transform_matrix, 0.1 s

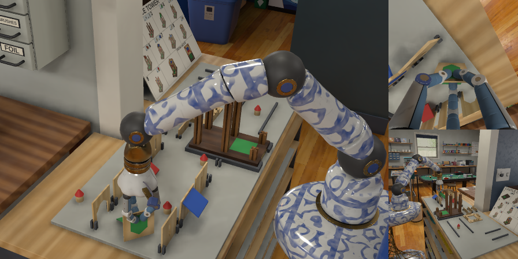R 512 289 91, 0 2 -100, 93 36 1, 6, tips 0 -12 147, 8 4 147, -11 6 147. Base. Camera 36 1105 991, 32 -76 -57, -91 -41 4
matrix: -0.359 0.933 0.004 0.512 0.933 0.359 0.017 0.289 0.014 0.009 -1.000 0.091; gripper: 0.006; thumb: 0.000 -0.012 0.147; index: 0.008 0.004 0.147; middle: -0.011 0.006 0.147
base: 0.000 0.000 0.000

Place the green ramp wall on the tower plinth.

matrix: -0.359 0.933 0.004 0.512 0.933 0.359 0.017 0.290 0.014 0.010 -1.000 0.104; gripper: 0.000; thumb: 0.000 0.006 0.137; index: -0.013 -0.007 0.131; middle: 0.012 -0.006 0.132
